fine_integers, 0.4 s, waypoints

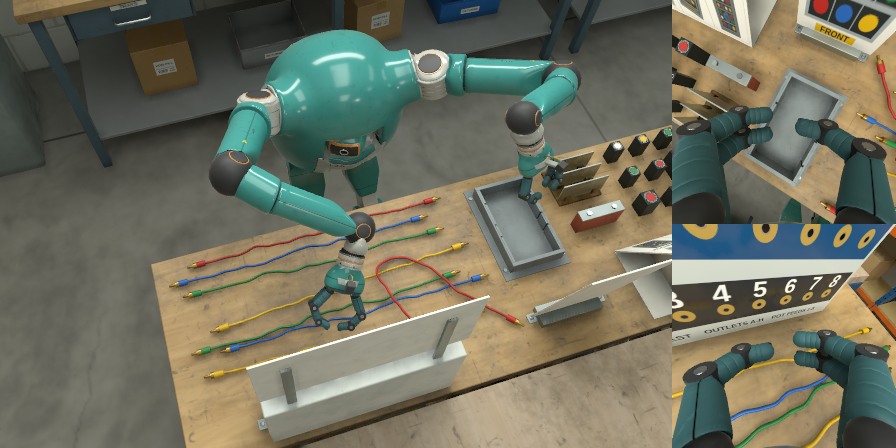R 645 -220 1003, 66 -48 -58, -38 -88 29, 19, tips 0 -19 129, 12 17 130, -12 18 131. L 510 345 1093, 35 31 -89, 42 -89 -15, 22, tips 0 20 130, 12 -19 131, -12 -19 131. Base. Camera 1146 -378 2390, -47 16 -87, 31 95 0
64546,-22031,100294,24422,-3224,11139,1874,0,-1860,12930,1151,1688,13047,-1151,1761,13092,50998,34498,109261,-27798,-5727,-6058,2166,0,1995,12978,1151,-1881,13075,-1151,-1881,13075,0,0,0

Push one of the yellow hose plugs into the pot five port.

63709,-37443,99384,22347,-7559,9704,1882,0,-1837,12977,1152,1676,13060,-1152,1752,13130,51010,34490,109290,-27793,-5728,-6060,2228,0,2007,12982,1151,-1949,13043,-1151,-1950,13043,6,1,1
